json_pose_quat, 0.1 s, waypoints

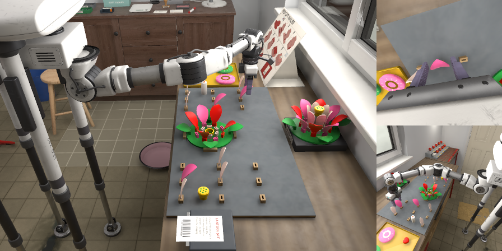R 831 277 74, -1 0 -100, 0 -100 0, 55. Base. Camera 628 -945 733, -4 82 -57, 100 3 -3
{"arm": {"position": [0.831, 0.277, 0.074], "rotation": [0.002, 1.000, -0.002, -0.003], "gripper": 0.055}, "base": [0.000, 0.000, 0.000]}

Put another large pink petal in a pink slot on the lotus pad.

{"arm": {"position": [0.830, 0.277, 0.074], "rotation": [0.001, 1.000, -0.001, -0.003], "gripper": 0.033}, "base": [0.000, 0.001, -0.001]}
